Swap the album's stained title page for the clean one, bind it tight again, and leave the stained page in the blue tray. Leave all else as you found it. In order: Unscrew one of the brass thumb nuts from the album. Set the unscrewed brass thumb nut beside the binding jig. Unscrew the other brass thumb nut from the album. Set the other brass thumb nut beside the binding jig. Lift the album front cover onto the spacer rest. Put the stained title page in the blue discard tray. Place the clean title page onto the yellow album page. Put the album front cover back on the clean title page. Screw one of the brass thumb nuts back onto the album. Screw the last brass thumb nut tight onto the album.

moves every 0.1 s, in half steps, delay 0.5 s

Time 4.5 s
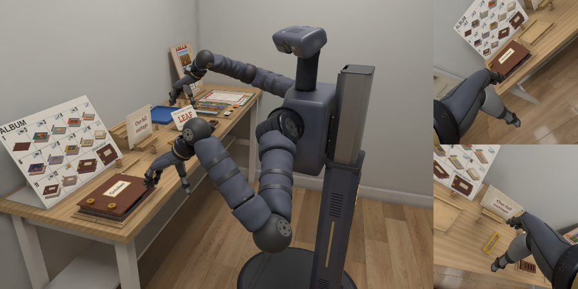C523 R462605595500600500412500547096t515488623i521606624m504606625r487607622l472604602e534582641 L462627464500600500588500452096t515512623i521394624m504394625r487393622l472396602e529631415

hold
R500496500 L500496500
R500486500e500486500 L500486500e500486500
R500474500e500472500 L500474500e502472500
R502462500e500462500 L502462500e500462500
R502452500e500458498 L502452500e494458499
R500450500e500456498 L500450500e492456498
R500458500e500460500 L500458500e496460499
R500464500e500464500 L500464500e500464500
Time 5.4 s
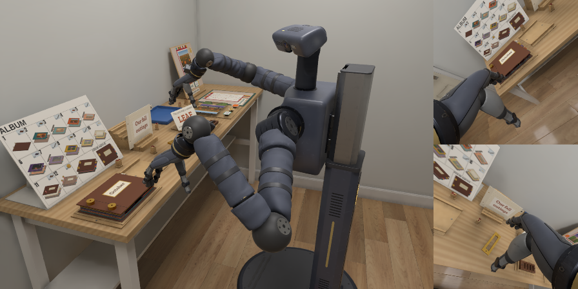C523 R461601595500600500412500547096t515488623i521606624m504606625r487607622l472604602e534579641 L462623464500600500588500452096t515512623i521394624m504394625r487393622l472396602e528628414

R500466500e500466500 L500466500e502466500
R500464500e500464500 L500464500e500464500
R500464500e500464500 L500464500e500464500
R500466500e500464500 L500464500e502464500
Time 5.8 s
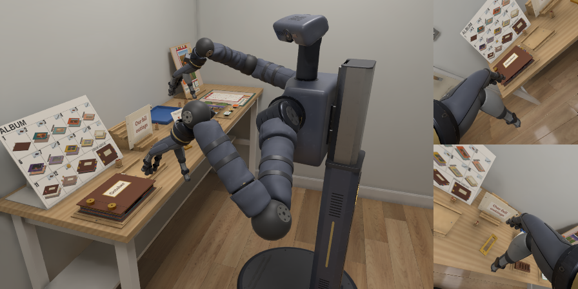C523 R462591595500600500412500547096t515488623i521606624m504606625r487607622l472604602e534570641 L462613464500600500588500452096t515512623i521394624m504394625r487393622l472396602e527619414

R502464500e500462502 L500464500e502462500
R502460500e500460500 L502460500e500460500
R500460500e500462500 L502462500e500462500
R500462500e500464500 L500462500e500464500
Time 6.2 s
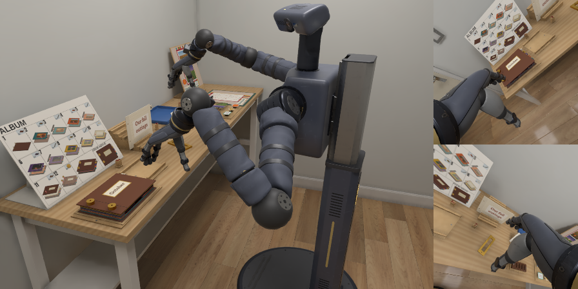C523 R461583595500600500412500547096t515488623i521606624m504606625r487607622l472604602e534562641 L462605464500600500588500452096t515512623i521394624m504394625r487393622l472396602e527611414

R500464500e500464500 L500464500e502464500
R500466500e500464502 L500464500e502464500
R500472502e502466502 L500472500e508466502
R502484502e502478502 L500482500e508478502
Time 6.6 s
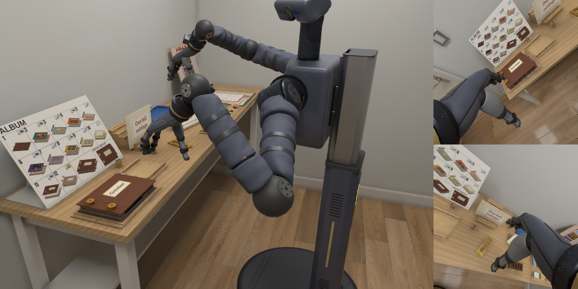C523 R462575595500600500412500547096t515488623i521606624m504606625r487607622l472604602e534553641 L462597464500600500588500452096t515512623i521394624m504394625r487393622l472396602e527603414

hold
R500500500 L500500502
hold
hold
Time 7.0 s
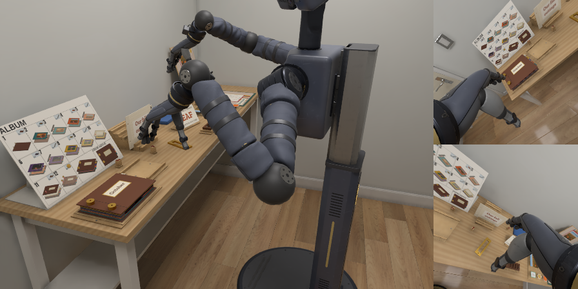C523 R461568595500600500412500547096t515488623i521606624m504606625r487607622l472604602e534545641 L462590464500600500588500452096t515512623i521394624m504394625r487393622l472396602e528595414

hold
B502500503
B509500515
R498500500 B519501532
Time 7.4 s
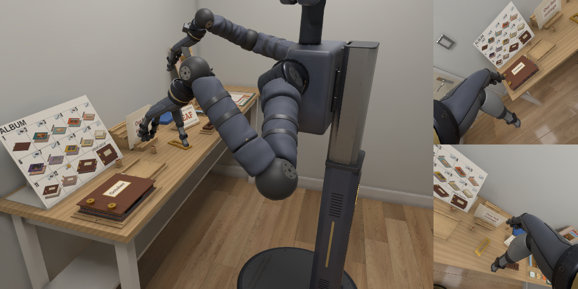C523 R461567595500600500412500548096t515488623i521606624m504606625r487607622l472604602e534545641 L462589464500600500588500452096t515512623i521394624m504394625r487393622l472396602e529594415

R492502498 L496502499 B528501548
B535502558
R495502497 L497502497 B539502564
B539502564
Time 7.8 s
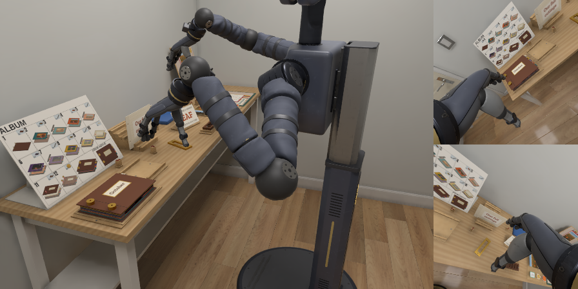C523 R460567594500600500411500546096t515488623i521606624m504606625r487607622l472604602e531545641 L462589463500600500589500454096t515512623i521394624m504394625r487393622l472396602e529594414

B536502559
B530502550
B521501535
R503498503 B511500517
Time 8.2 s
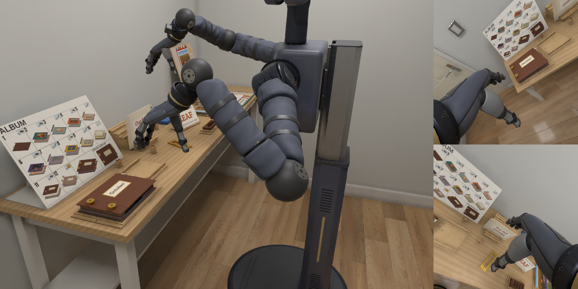C523 R437567577500600500405500530096t515488623i521606624m504606625r487607622l472604602e500544636 L462589449500600500595500469096t515512623i521394624m504394625r487393622l472396602e536594413

L505496503
R507496506 L505496505
hold
R500500500 L498500500
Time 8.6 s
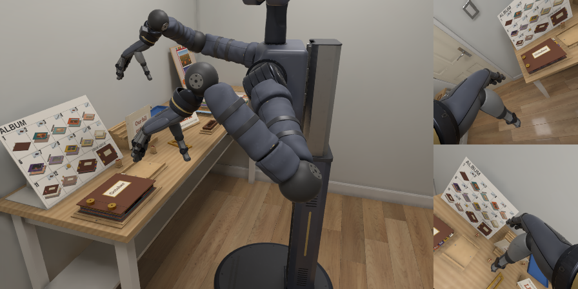C523 R418567559500600500401500515096t515488623i521606624m504606625r487607622l472604602e472544627 L463589436500600500599500484096t515512623i521394624m504394625r487393622l472396602e543594412

hold
hold
hold
hold
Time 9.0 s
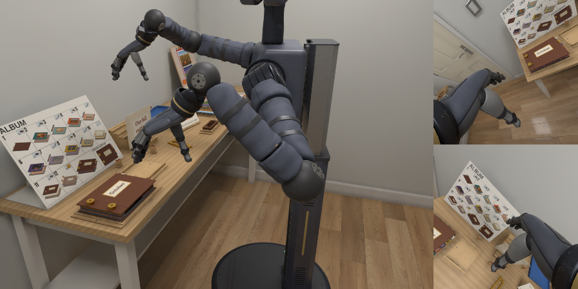C523 R419567559500600500401500515096t515488623i521606624m504606625r487607622l472604602e471544627 L464589436500600500599500485096t515512623i521394624m504394625r487393622l472396602e543594412

hold
Li501500500r500511501l500502501
Li502500500m501500500r500542494l502524507
Li502500500m502500500r502564467l506554496
